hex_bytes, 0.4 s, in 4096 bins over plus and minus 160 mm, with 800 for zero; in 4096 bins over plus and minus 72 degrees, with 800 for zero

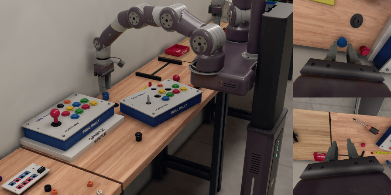R 353 641 2085, 0 100 0, -26 0 -97, 32. L -200 833 1784, 1 100 0, -50 0 -87, 32. Base. Camera 893, 0 44 90, 100 1 0

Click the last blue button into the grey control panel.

7FC7FF801800800800A9C7F47F98A48007F47FFA82800800800
